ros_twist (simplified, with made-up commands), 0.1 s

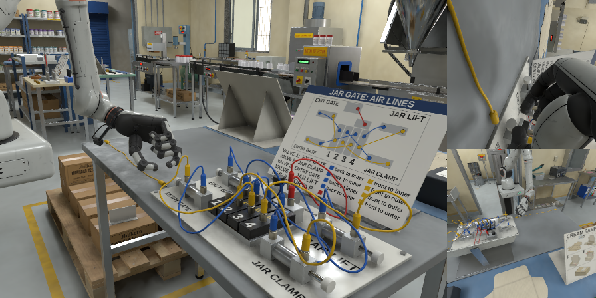R 475 -51 51, -11 -82 -57, 99 -14 0, 11, tips 24 43 155, 25 90 156, 9 62 105, -14 57 94, -31 55 84. Base. Camera -2 -849 390, 63 72 -29, 76 -65 2

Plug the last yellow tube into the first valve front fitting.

twist: {linear: {x: 0.000, y: 0.007, z: -0.008}, angular: {x: 0.00, y: 0.00, z: 0.00}}
gripper: {position: 0.012}
thumb: {thumb_x: 0.000, thumb_y: 0.000, thumb_z: 0.000}
index: {index_x: 0.000, index_y: 0.000, index_z: 0.000}
middle: {middle_x: 0.000, middle_y: 0.000, middle_z: 0.000}
ring: {ring_x: 0.000, ring_y: 0.000, ring_z: 0.000}
little: {little_x: 0.000, little_y: 0.000, little_z: 0.000}
cmd_vel: {linear: {x: 0.000, y: 0.000}, angular: {z: 0.00}}
